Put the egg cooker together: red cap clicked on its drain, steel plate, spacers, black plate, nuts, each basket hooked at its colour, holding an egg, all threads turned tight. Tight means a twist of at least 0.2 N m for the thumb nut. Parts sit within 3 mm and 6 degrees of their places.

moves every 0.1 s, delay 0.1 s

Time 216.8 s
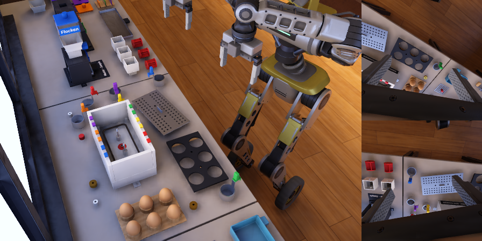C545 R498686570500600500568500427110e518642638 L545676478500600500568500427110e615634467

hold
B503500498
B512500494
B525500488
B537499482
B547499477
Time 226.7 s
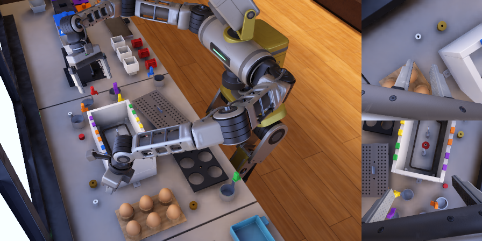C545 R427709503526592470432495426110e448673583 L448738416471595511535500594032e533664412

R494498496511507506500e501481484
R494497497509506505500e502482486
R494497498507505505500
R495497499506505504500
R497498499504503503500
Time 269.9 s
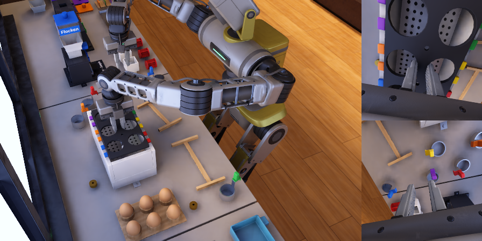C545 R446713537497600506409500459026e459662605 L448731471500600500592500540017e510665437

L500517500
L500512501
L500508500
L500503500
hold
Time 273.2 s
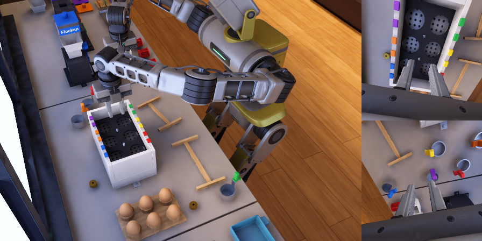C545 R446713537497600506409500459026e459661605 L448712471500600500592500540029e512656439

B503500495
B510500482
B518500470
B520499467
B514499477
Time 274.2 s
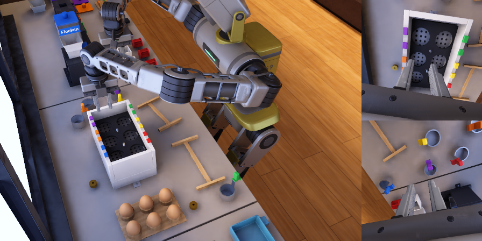C545 R441713544498600506406500467026e460661610 L437713478500600500595500532029e498656440

hold
L499501497500496500500
L498503492500491500503
L496507485500483500500
L495509479500476500500
L494511474500470500500
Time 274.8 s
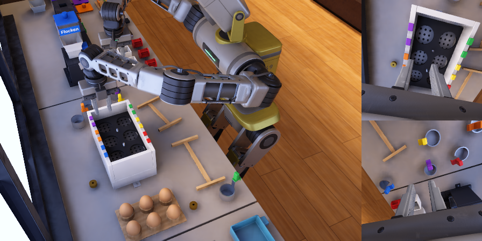C545 R441713544498600506406500467026e460661610 L436714474500600500589500545032e498657439

L493512471500467500503
L492512470500466500500
L492512470500466500500
L492512471500466500500
L492512471500466500504
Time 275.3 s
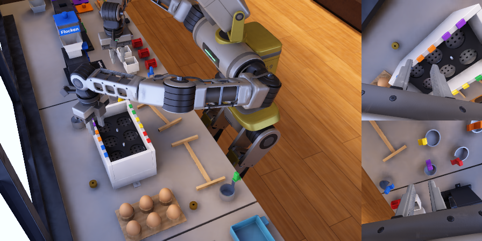C545 R441713544498600506406500467026e460661610 L432720459500600500547500588035e499660434

L493513471500466500500
L493516471500466500500
L492523472499468501500
L493533474499470500500
L495541480500477500500
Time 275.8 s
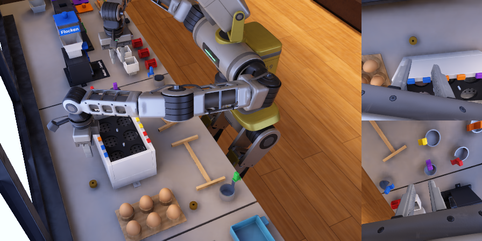C545 R441713544498600506406500467026e460661610 L428729443500600500485500599039e498667433

L497545487500485500503
L498541493500492501500
L499533497500497501500
L500523499499499500500
L500514500
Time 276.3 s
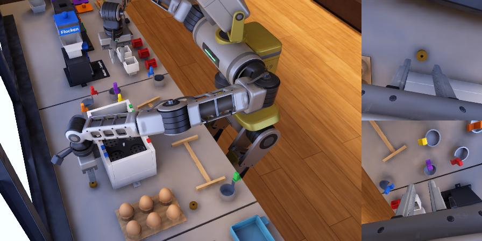C545 R441713544498600506406500467026e460661610 L426751436500600501459499591042e496680434

L500506501
hold
hold
hold
L499505499
L498510499501500501500
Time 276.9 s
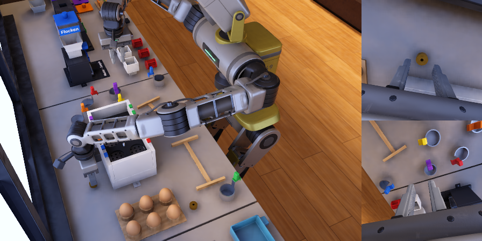C545 R441713544498600506406500467026e460661610 L426755436500600500459500591042e496682435

L498516500
L499519501
L500516501
L500510500
hold
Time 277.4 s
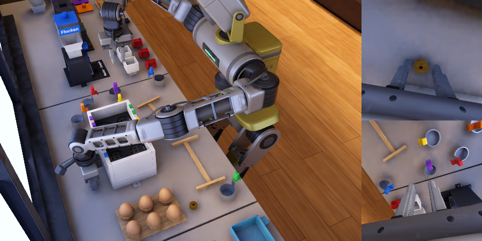C545 R441713544498600506406500467026e460661610 L425762436499600501459499591042e495688437

L500501500500500500460
L500500499500500500460
L500500500500500500473
L500500500
L500499500
L500493500
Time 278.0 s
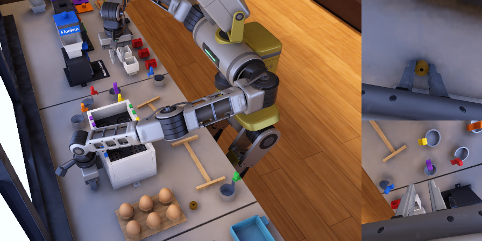C545 R441713544498600506406500467026e460661610 L425764436499600501459499591024e495689437

L500484500
L501470500
L501458500500499500500e503470492
L503451502500496500500
L506450505500492499500
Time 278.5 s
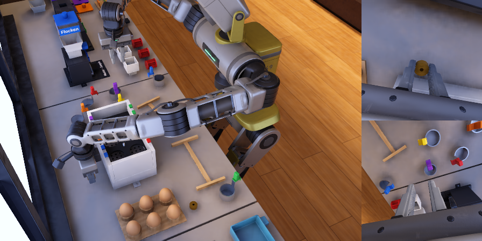C545 R441713544498600506406500467026e460662610 L425751436499600500459499591024e496680434

L510451510500486499500
L514456514500480500500
L519466519501473500500
L523476522501467499500
L524486524500465499500
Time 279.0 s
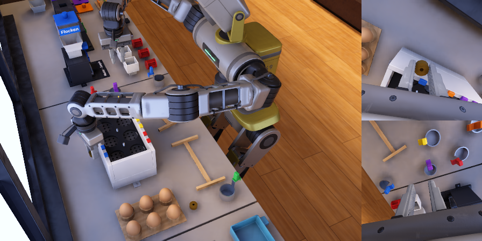C545 R441713544498600506406500467026e460662610 L432727443499600500432499574024e502661428

L523493524500465500500e511476499
L523496524501465500500
L523497524501466499500
L521497521501469499500
L517498518500474500500
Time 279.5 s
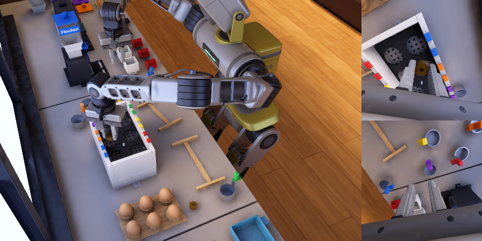C545 R441713544498600506406500467026e460662610 L445723456499600500402499517024e509649427

L513504513500480500500
L509511510500486499500
L504520505500493499500
L501527502500498500500
L500523500
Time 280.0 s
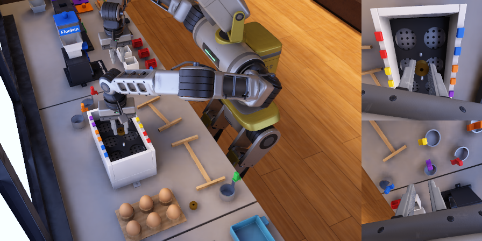C545 R441713544498600506406500467026e460662610 L451727462500600500401500484024e510646429

L500514500
L500506500
hold
hold
L500500500
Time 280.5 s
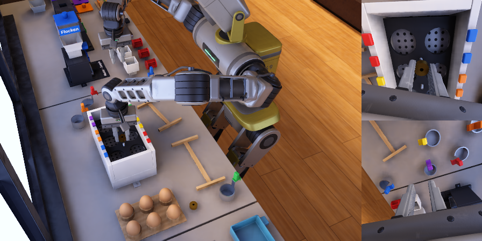C545 R441713544498600506406500467026e460662610 L451734462500600500401500484024e508649429

hold
L501502500
L501504500
L500505500
L500504500
L500504500
L500505500
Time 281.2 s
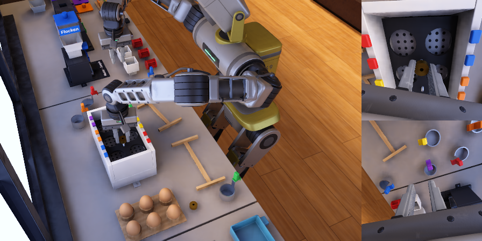C545 R441713544498600506406500467026e460662610 L451736462500600500401500484024e507649429

L500505500
L500504500
L500504500
L500505500
L500505500e499508495
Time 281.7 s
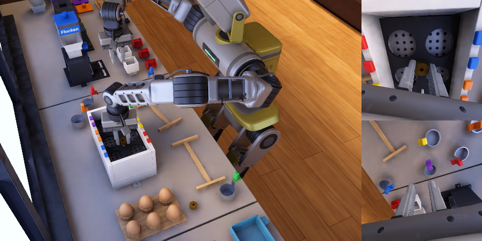C545 R441713544498600506406500467026e460662610 L451738462500600500401500484024e507651429

L500505500e499509494
L500500500500500500500e500499501
hold
hold
hold
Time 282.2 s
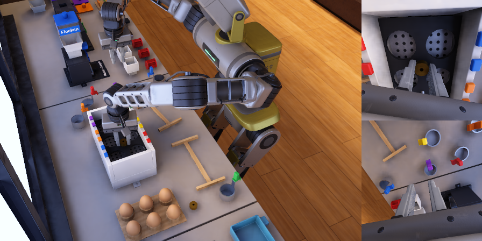C545 R441713544498600506406500467026e460662610 L452740462500600500401500484024e506652429

hold
hold
L500500500501522500500
L500500500501544500500
L500500500500552501500
L500500500500552501500
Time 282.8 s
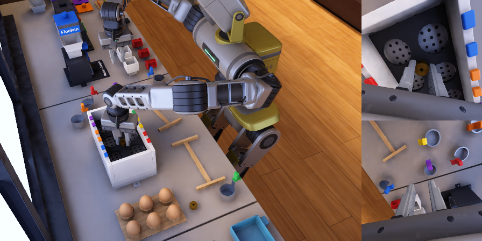C545 R441713544498600506406500467026e460662610 L452740462500600500403500526024e507654427

L500500500500552500500
L500500500500553500500
L500500500500553501500
L500500500500552501500e501505496
L500500500500552500500
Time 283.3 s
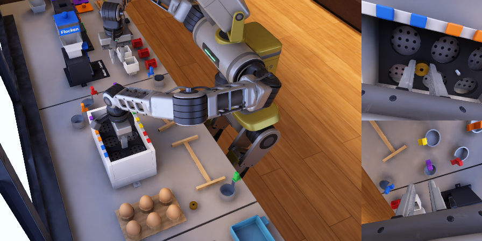C545 R441713544498600506406500467026e460662610 L451740462499600500469499595024e507660423

L500500500500553500500
L500500500500553501500
L500500500500553501500
L500500500500552500500
L500500500500552500500
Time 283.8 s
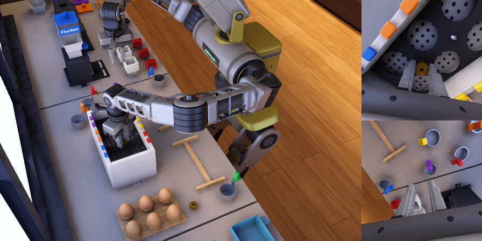C545 R441713544498600506406500467026e460662610 L451740463500600501562500578024e507664421

L500500500500553501500e501503498
L500500500500553501500
L500500500500553501500
L500500500500553501500
L500500500500553501500
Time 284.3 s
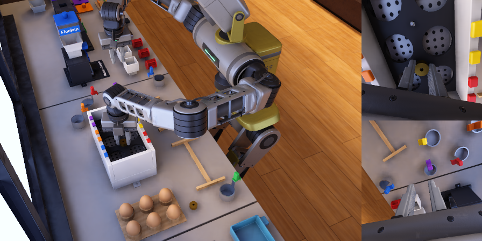C545 R441713544498600506406500467026e460662610 L452740463500600501600500490024e507667420

L500500500500552501500
L500500500500552501500e501502498
L500500500500553502500
L500500500500553502500
L500500500500553501500
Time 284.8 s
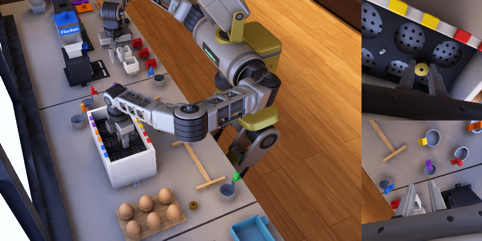C545 R441713544498600506406500467026e460661610 L452740463499600500546500411024e507670419

L500500500500552500500
L499500500500550500500
L499500500500538501500
L499500500500523500512e500497501
L499500500500511500500
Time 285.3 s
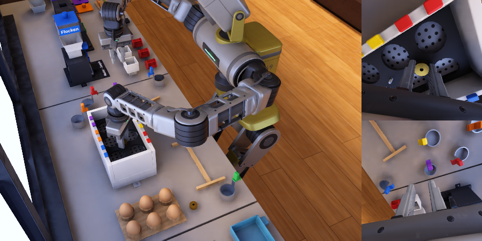C545 R441713544498600506406500467026e460661610 L452740462500600501465501406024e507673418

hold
hold
L501500500
hold
hold
hold
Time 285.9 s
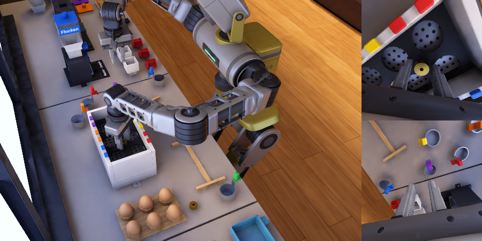C545 R441713544498600506406500467026e460662610 L452740462500600501460500408036e507671418

L500500500500477500500
L500500500500454500500
L500500500500446499500
L500500500500446499500
L500500500500445500500
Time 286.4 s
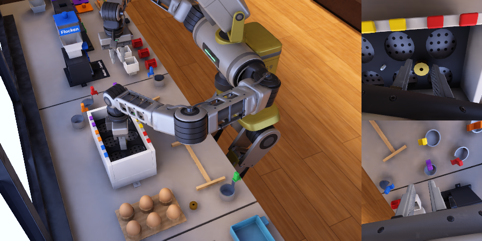C545 R441713544498600506406500467026e460662610 L452740462500600500523500403036e507671418

L500500500500445500500e500495501
L500500500501446500500
L499500500501446500500
L500500500500445500500e499493503
L500500500500445500500
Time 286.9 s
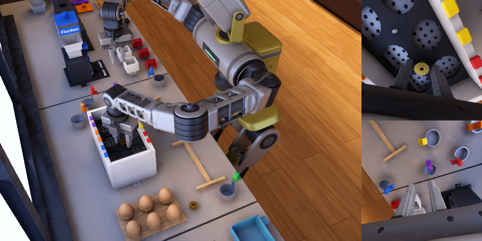C545 R441713544498600506406500467026e460661610 L452740462500600501595501469036e507669419

L500500500500446500500
L500500500501446499500
L500500500501445500500e500492503
L500500500500445500500
L500500500500446499500
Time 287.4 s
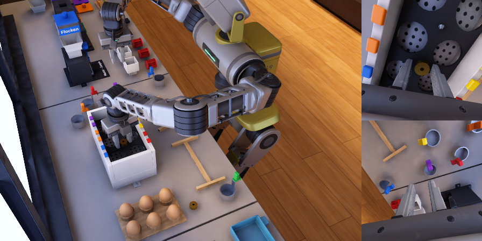C545 R441713544498600506406500467026e460662610 L452740462499600501575500566036e507665420

L500500500500446499500
L500500500500445500500
L500500500500445500500e500489505
L500500500500446500500
L500499500500446500500
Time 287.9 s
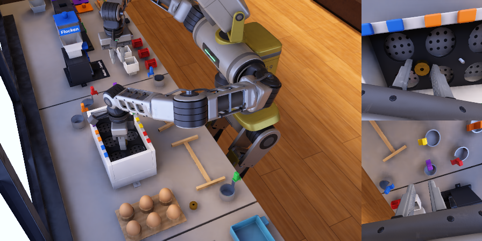C545 R441713544498600506406500467026e460662610 L452740462499600501482499598036e507661422

L500500500500446500500
L500500500500445500500
L500500500501445499500
L500500500501446500500
L500500500500446500500e499488509
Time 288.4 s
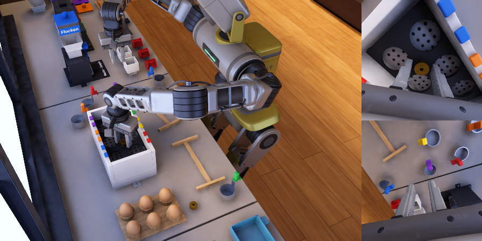C545 R441713544498600506406500467026e460662610 L451740462500600501407499536036e507657425

L500500501500445499500
L500500500500445499500
L500500500500449500500
L500499500500469500500
L500500500500489500500
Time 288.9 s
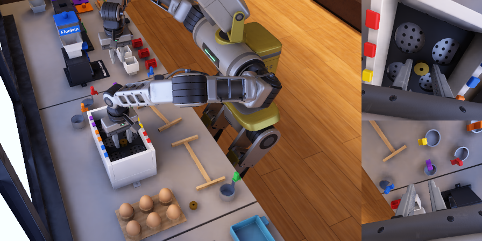C545 R441713544498600506406500467026e460662610 L451740462499600500417500444036e506651430

hold
L500500500500501500464
hold
hold
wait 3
L500500500500522500500
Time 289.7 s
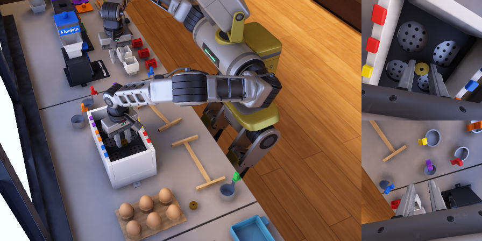C545 R441713544498600506406500467026e460662610 L452740463500600500419500441025e506650430

L500500500500544500500
L500500500500552500500
L500500500500553500500
L500500500500553500500
L500500500500553500500e501507494
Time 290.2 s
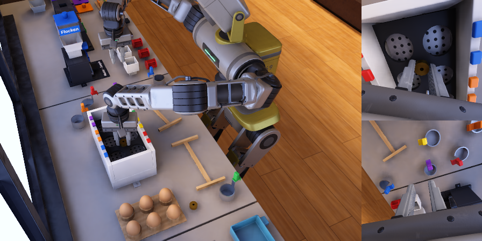C545 R441713544498600506406500467026e460662610 L452740463500600500400500509025e506655426

L500500500500553501500
L500500500500553501500
L500500500500553500500
L500500500500554501500
L500500500500554501500
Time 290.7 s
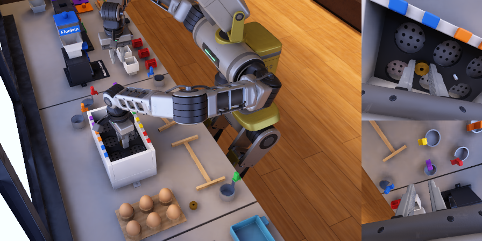C545 R441713544498600506406500467026e460662610 L452740462500600500454500589025e507660423

L500500500500553500500
L500500500500553500500e500505498
L500500500500553501500
L500500500500553501500
L500500500500553500500
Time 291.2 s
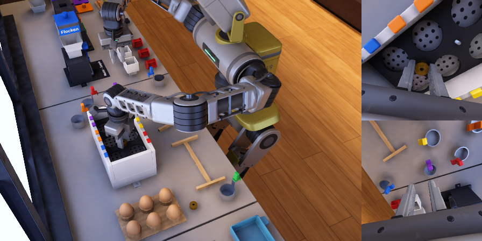C545 R441713544498600506406500467026e460662610 L452740462500600501550500587025e507664421

L500500500500553500500
L500500500500553500500
L500500500499554501500e500503499
L500500500500554501500
L500500500500553500500
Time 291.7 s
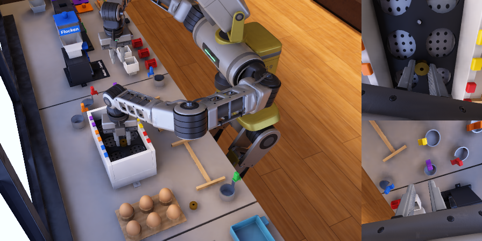C545 R441713544498600506406500467026e460662610 L452740462500600501600500504025e507667419

L500500500500553501500
L500500500500553501500
L500500500500553501500e500503499
L500500500500553501500
L500500500500553501500
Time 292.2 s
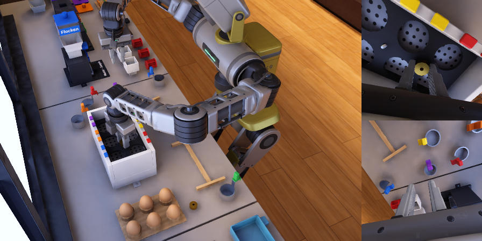C545 R441713544498600506406500467026e460662610 L452740462500600501558501418025e507670418

L500500500500554501500
L500500500500551500500
L500500500500538500500e500500500
L500500500500523500511
L500500500500510500500
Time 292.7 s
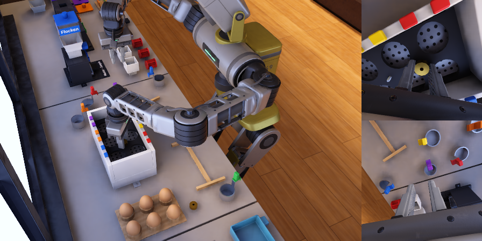C545 R441713544498600506406500467026e460661610 L452740462500600501471501404025e507672418

L500500500500503500500
hold
hold
hold
L500500500500477500500
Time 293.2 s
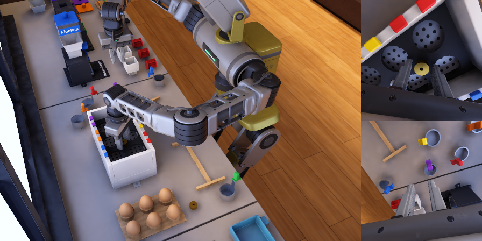C545 R441713544498600506406500467026e460661610 L452740462500600501462501408036e507672418

L500500500500454500500
L500500500500446500500
L500500500500446500500e499495502
L500500500500446500500
L500499501501445500500
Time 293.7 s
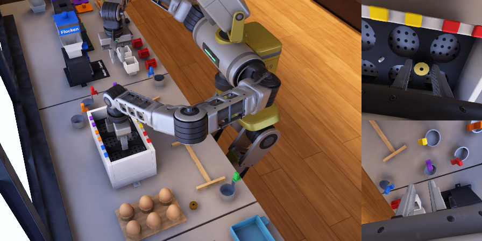C545 R441713544498600506406500467026e460661610 L451740462499600500544501410036e507671418

L500500500501445500500e499495502
L500500499500445499500
L500500500500446499500
L500500500500446500500
L500500500500445500500e501491502
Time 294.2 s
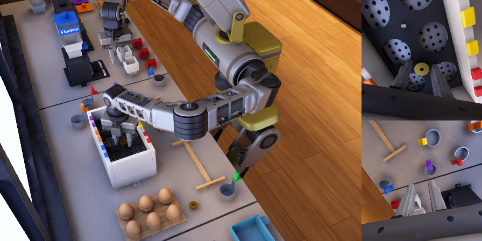C545 R441713544498600506406500467026e460661610 L452740462500600500600500491036e507668419

L500500500500445500500
L500500500500446500500
L500500500501446500500
L500500501501445500500
L500500500500445500500e499492504
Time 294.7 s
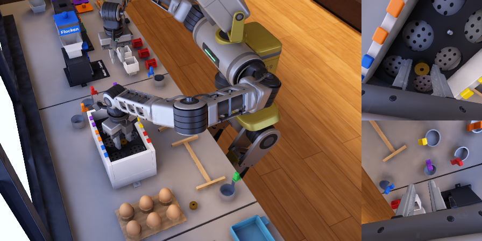C545 R441713544498600506406500467026e460662610 L451740462499600501559500581036e507665420

L500500500500446499500
L500499500500446500500
L500500499500445500500
L500500500500445500500e500490505
L500500500500446500500
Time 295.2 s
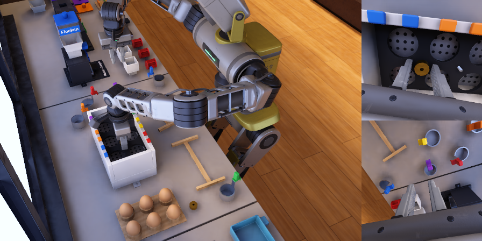C545 R441713544498600506406500467026e460661610 L452740462499600500460499592036e507661422

L500500501501446500500
L500500500501445499500
L500500500500445499500e499489508
L500500500500446500500
L500500500500446500500
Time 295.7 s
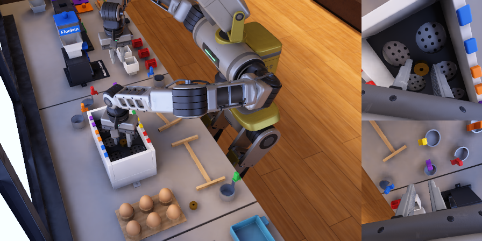C545 R441713544498600506406500467026e460661610 L451740463500600500401500514036e506656426

L500500500500446499500
L500500500500449500500
L500500500500468500500
hold
hold
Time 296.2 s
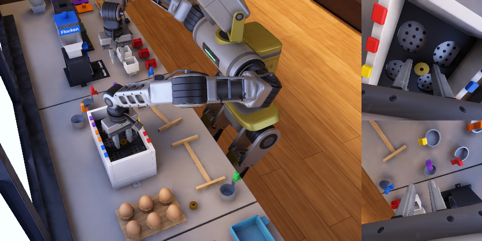C545 R441713544498600506406500467026e460661610 L451740463500600500421500439036e506651429

L500500500500500500464
hold
hold
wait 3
L500500500500523500500
L500500500500545500500
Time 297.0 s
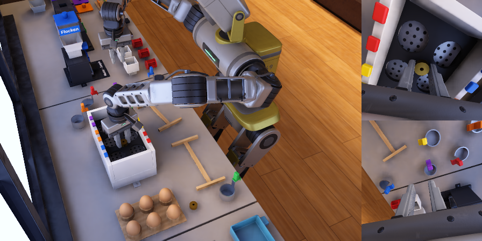C545 R441713544498600506406500467026e460661610 L451740463500600500421500439026e506651430

L500500500500553501500
L500500500500553501500e501508493
L500500500500553501500
L500500500500553501500
L500500500500554501500
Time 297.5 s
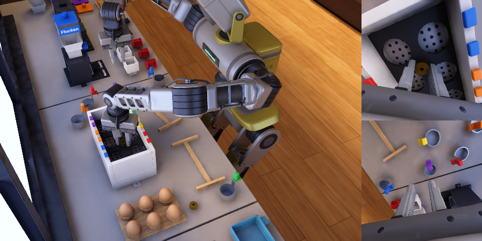C545 R441713544498600506406500467026e460661610 L452740463500600501404500527026e506656425

L500500500500554501500
L499500500500553501500
L499500500500553501500
L499500500500554501500e501504497
L499500500500554501500
